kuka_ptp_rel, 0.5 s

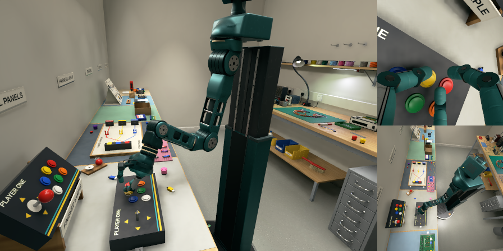R joints -8 7 113 13 -86 102, 514 23 93, 43 -38 -82, -27 -92 28, 28, tips 0 -22 152, 18 11 153, -21 12 152. Torso joints 753. Base. Camera 639 679 553, -48 -81 -33, -87 50 4

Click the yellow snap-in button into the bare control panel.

PTP_REL {A1 2.95, A2 2.87, A3 -3.64, A4 5.64, A5 -3.69, A6 2.91}
GRIP(11.0)
SET_thumb({thumb_x 0.0, thumb_y 6.6, thumb_z -0.1})
SET_index({index_x -6.8, index_y -3.9, index_z 0.2})
SET_middle({middle_x 5.4, middle_y -3.1, middle_z 0.0})
